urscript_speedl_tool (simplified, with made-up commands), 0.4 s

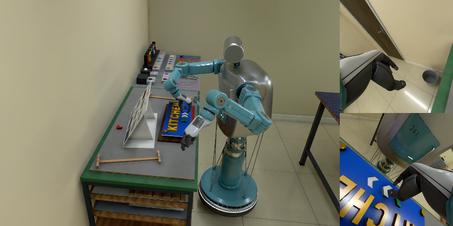R 121 891 1553, 0 100 0, 99 0 -11, 10, tips 15 30 124, 16 64 125, 6 44 70. L 89 668 889, -16 98 12, 60 0 80, 24, tips 15 -20 124, 15 -75 126, 6 -43 74. Base. Camera 1820, 1 50 86, 100 -2 0

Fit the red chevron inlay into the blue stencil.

right: speedl(in_tool([-0.001, 0.000, -0.030, 0.00, 0.00, 0.00]), a=5)
right: rq_move(196)
right: set_thumb([0.000, -0.003, 0.000])
right: set_index([0.000, 0.003, 0.000])
right: set_middle([0.000, 0.000, 0.005])
left: speedl(in_tool([0.000, 0.000, 0.000, 0.00, 0.00, 0.00]), a=5)
left: rq_move(190)
left: set_thumb([0.000, 0.000, 0.000])
left: set_index([0.000, 0.000, 0.000])
left: set_middle([0.000, 0.000, 0.000])
set_base([0.000, 0.000, 0.000])
